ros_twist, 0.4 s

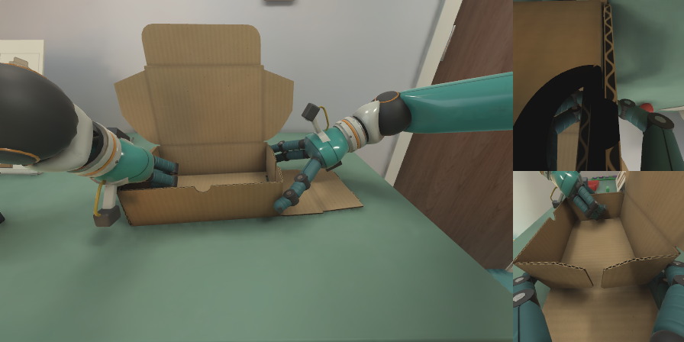R 520 -71 31, 1 88 -47, 100 -1 -1, 126, tips 0 -91 135, 12 88 138, -12 83 141. L 544 143 25, 73 -5 -68, 8 100 2, 5, tips 0 14 130, 12 -9 130, -12 -8 130. Base. Head -7 28. Camera 194 -11 219, 88 -10 -47, -12 -99 0

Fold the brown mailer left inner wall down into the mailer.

right_twist: {linear: {x: 0.000, y: 0.000, z: 0.000}, angular: {x: 0.00, y: 0.00, z: 0.00}}
right_gripper: {position: 0.126}
right_thumb: {thumb_x: 0.000, thumb_y: 0.000, thumb_z: 0.000}
right_index: {index_x: 0.000, index_y: 0.000, index_z: 0.000}
right_middle: {middle_x: 0.000, middle_y: 0.000, middle_z: 0.000}
left_twist: {linear: {x: 0.000, y: 0.000, z: 0.000}, angular: {x: 0.00, y: 0.00, z: 0.00}}
left_gripper: {position: 0.016}
left_thumb: {thumb_x: 0.000, thumb_y: 0.018, thumb_z: 0.004}
left_index: {index_x: 0.000, index_y: -0.018, index_z: 0.002}
left_middle: {middle_x: 0.000, middle_y: -0.018, middle_z: 0.002}
cmd_vel: {linear: {x: 0.000, y: 0.000}, angular: {z: 0.000}}
head: {pan: 0.00, tilt: 0.00}
